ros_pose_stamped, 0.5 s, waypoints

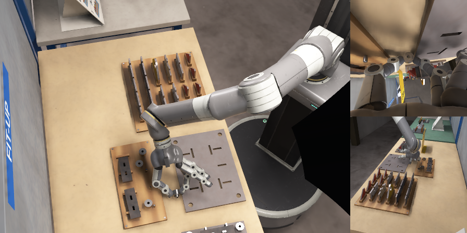R 654 -118 17, 30 61 -74, -78 60 18, 20, tips 0 -23 175, 30 119 162, 0 20 177, -30 119 162. Base. Camera 1134 242 1477, -41 -33 -85, -66 75 3
pose: {position: {x: 0.6536, y: -0.1176, z: 0.0175}, orientation: {x: -0.382, y: 0.850, z: 0.231, w: 0.282}}
gripper: {position: 0.0197}
thumb: {thumb_x: 0.0000, thumb_y: -0.0232, thumb_z: 0.1748}
index: {index_x: 0.0303, index_y: 0.1188, index_z: 0.1616}
middle: {middle_x: 0.0000, middle_y: 0.0198, middle_z: 0.1773}
ring: {ring_x: -0.0303, ring_y: 0.1192, ring_z: 0.1617}
base: {forward: 0.0000, left: 0.0000, turn_left: 0.000}

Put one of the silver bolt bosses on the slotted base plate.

pose: {position: {x: 0.6538, y: -0.1187, z: 0.0243}, orientation: {x: -0.382, y: 0.852, z: 0.228, w: 0.276}}
gripper: {position: 0.0040}
thumb: {thumb_x: 0.0000, thumb_y: -0.0102, thumb_z: 0.1708}
index: {index_x: 0.0303, index_y: 0.1036, index_z: 0.1717}
middle: {middle_x: 0.0000, middle_y: -0.0013, middle_z: 0.1690}
ring: {ring_x: -0.0303, ring_y: 0.1043, ring_z: 0.1720}
base: {forward: 0.0001, left: 0.0000, turn_left: 0.000}
